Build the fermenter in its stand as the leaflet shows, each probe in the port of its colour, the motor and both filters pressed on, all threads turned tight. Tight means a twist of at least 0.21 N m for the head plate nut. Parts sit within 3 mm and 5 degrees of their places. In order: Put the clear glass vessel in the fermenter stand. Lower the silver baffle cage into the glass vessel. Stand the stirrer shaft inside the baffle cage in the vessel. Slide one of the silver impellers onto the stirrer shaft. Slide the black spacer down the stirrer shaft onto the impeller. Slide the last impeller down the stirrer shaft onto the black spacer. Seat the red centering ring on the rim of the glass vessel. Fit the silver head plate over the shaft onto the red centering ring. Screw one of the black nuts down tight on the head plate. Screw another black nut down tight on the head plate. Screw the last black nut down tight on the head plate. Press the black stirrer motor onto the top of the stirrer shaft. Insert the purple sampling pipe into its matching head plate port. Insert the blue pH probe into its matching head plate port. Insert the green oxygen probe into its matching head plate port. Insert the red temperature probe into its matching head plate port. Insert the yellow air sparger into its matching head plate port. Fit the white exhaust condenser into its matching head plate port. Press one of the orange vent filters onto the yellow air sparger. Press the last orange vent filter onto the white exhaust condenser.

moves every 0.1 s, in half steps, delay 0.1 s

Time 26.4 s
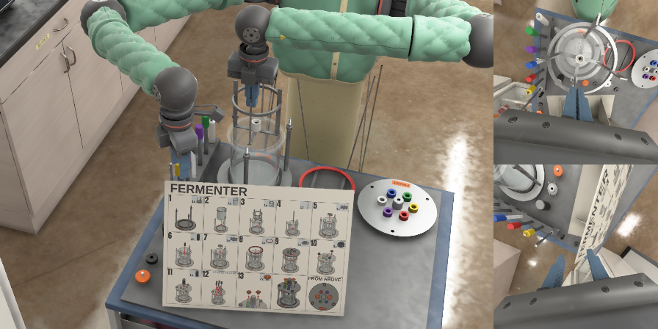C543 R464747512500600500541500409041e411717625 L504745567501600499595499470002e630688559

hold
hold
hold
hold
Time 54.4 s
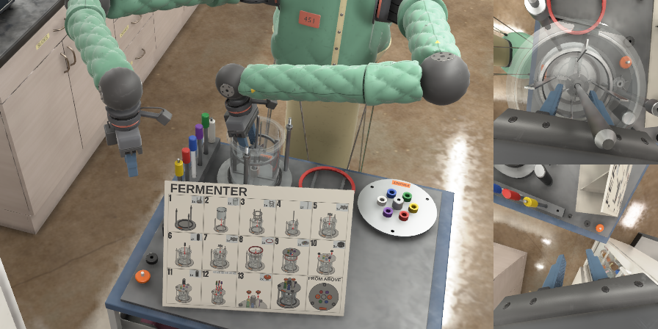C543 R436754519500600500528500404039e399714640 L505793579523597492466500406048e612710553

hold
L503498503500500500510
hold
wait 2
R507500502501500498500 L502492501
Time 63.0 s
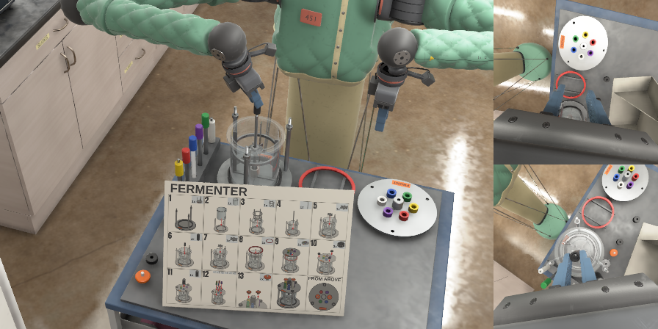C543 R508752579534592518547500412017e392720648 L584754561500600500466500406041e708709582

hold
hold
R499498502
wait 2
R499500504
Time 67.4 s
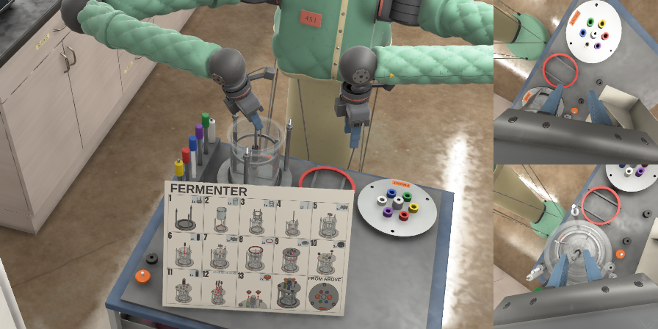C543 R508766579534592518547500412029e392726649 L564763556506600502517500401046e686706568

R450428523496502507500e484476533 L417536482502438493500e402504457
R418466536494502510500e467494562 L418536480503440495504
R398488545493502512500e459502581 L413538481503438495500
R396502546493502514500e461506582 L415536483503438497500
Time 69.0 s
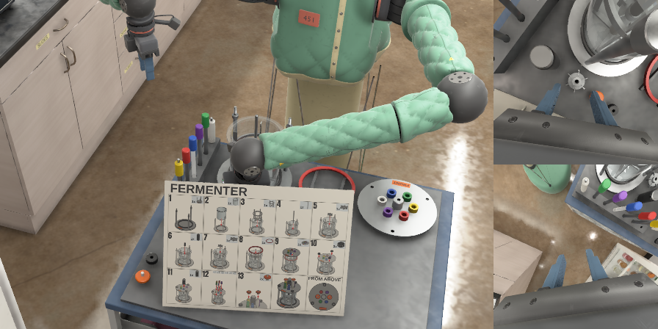C543 R435753610502600500541499409039e373727717 L500806541496597524598499518056e625723551

R489498507 L502510501
R495498503501500502500 L501502502
L502500501
hold
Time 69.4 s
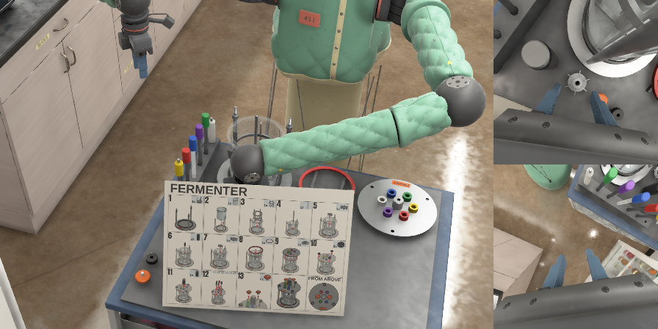C543 R431754612500600500541500409039e373728720 L500810541496597524598500517056e624724551

hold
R505496503
hold
hold
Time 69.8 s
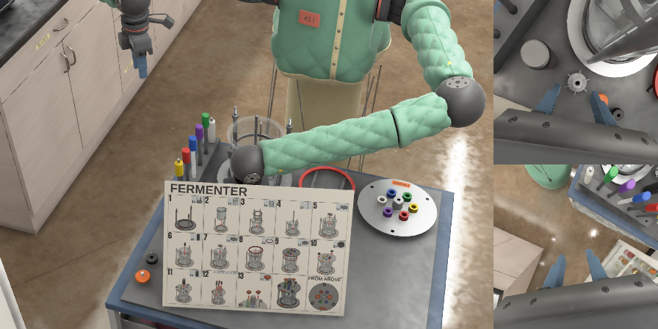C543 R431754612500600500541500409039e373728720 L500810541496597524598500517056e624725551

R504496501 L502496501
R506496500 L504496501
hold
hold
hold
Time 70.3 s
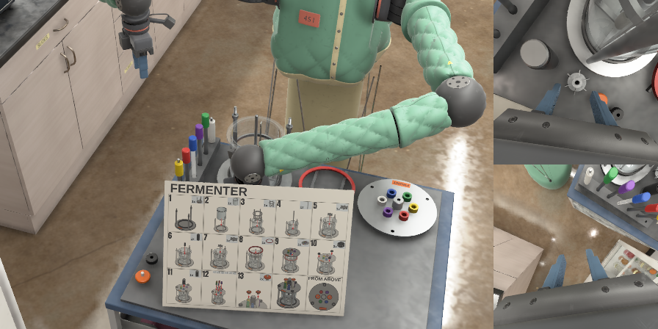C543 R432754612500600500541500409039e373728719 L501810541496597524598500517056e624725551

L502508501
L504520501
L504532501
L502536501
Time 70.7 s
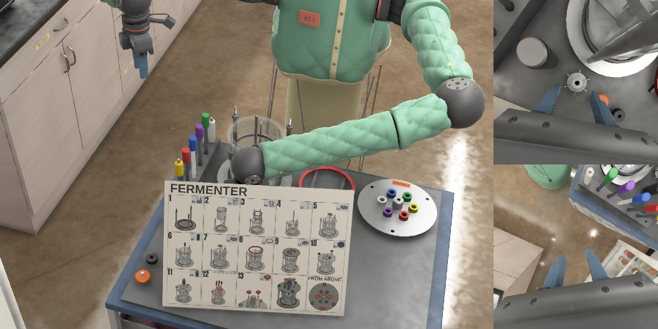C543 R432754612500600500541500409039e373728720 L501812541496597524599500517056e624726550

L503528503
L503518503
L502508501
L502500501
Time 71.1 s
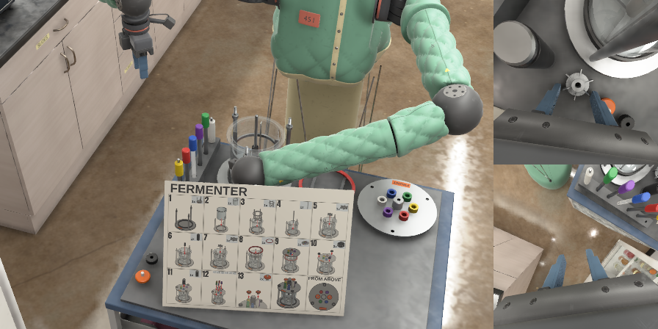C543 R432754612500600500541500409039e373728719 L501819541496597524598500517056e624730550

hold
L503498503498500501460
L502498501498500501460
L502496501501500502460
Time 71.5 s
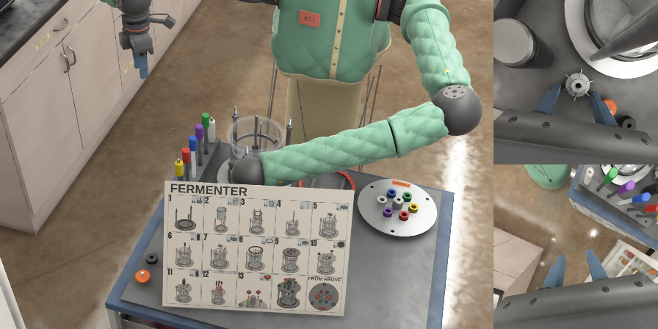C543 R432754612500600500541500409039e373728720 L501820541496597524598500517056e624730550

L502496501501500502490
L502496501500500500490
L502496501500500500490
hold
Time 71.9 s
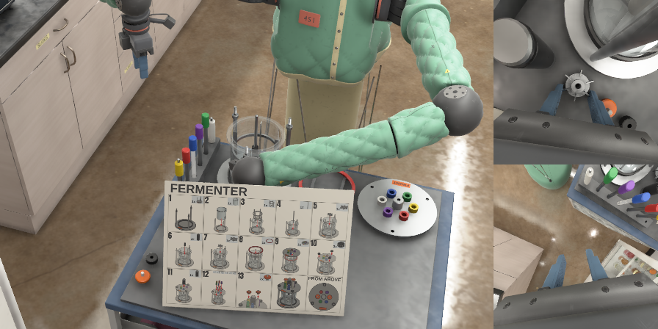C543 R432754612500600500541500409039e373728719 L501820541496597524599500517048e624731550

hold
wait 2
L502476501e484490500
L502454501
L502424501
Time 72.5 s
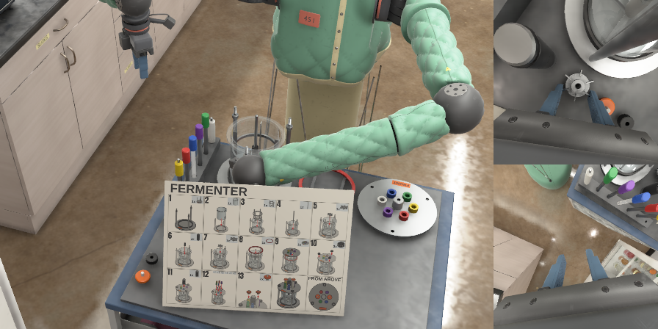C543 R432754612500600500541500409039e373728720 L501817541495597524599501517048e624729550

L503402503
L503390503e493456504
L503388503500502500500e491448506
L503386503500504500500e489452507
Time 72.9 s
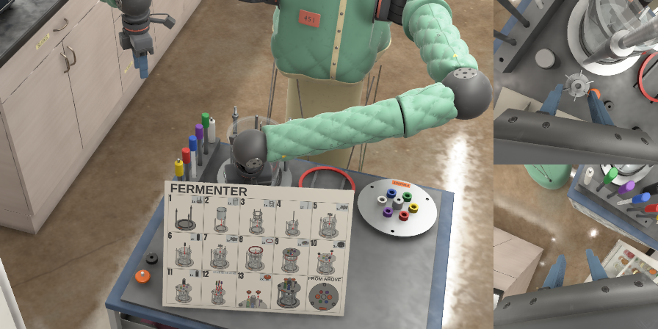C543 R432753612500600500541500409039e373728720 L501796541495597523599501517048e626719551

L503384505500506500500e487456507
L504388509502512499500e486458508
L504392515502520499500e484462508
L506416530500538500500e479476506
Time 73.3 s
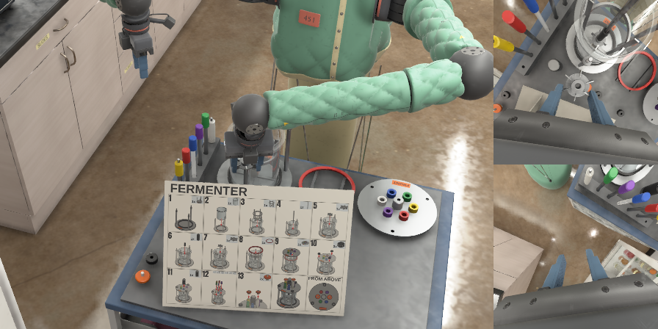C543 R432754612500600500541500409039e373728720 L501772542497597524600500510048e627707553

L506448540500554500500e469490502
L507466544500560500500
L507476544500560500500
L507480544500562500500
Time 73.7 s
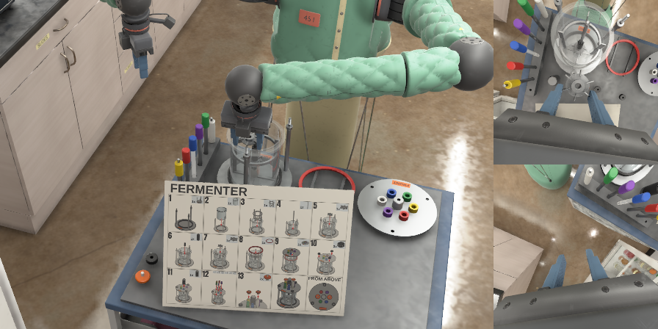C543 R432754612500600500541500409039e373728720 L502761550507597523595501470048e625702555

L508480546500564500500e469500500
L507480544500562500500e469496502
L507478544500560500500e471500501
L507480544500562500500e471504499
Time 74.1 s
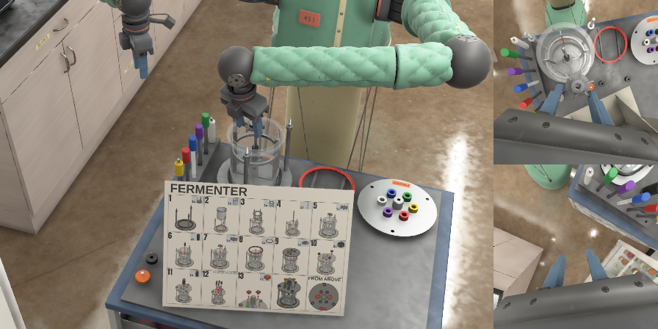C543 R432754612500600500541500409039e373728719 L503757560516597517570501429048e622700555

L507480542500562500500e473504499
L507480542500562500500e473500501
L505480542500562500500e476490504
L505478542500562500500e476462512
